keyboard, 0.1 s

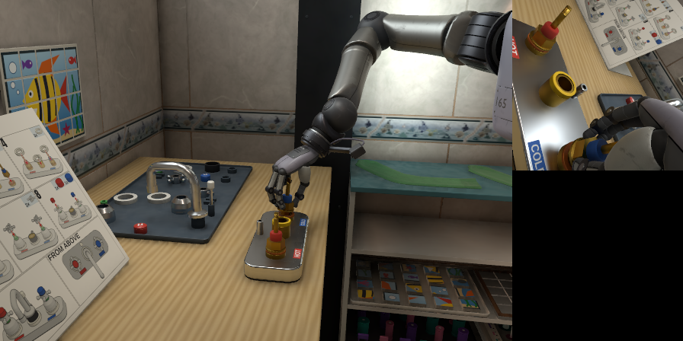R 65 334 883, -9 100 -3, -92 -10 -37, 19, tips 13 24 104, 20 54 105, 6 57 105, -9 36 47. Base. Camera 396, 0 29 96, 100 -1 0

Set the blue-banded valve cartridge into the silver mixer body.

> a1 f1 i1 l1 x15
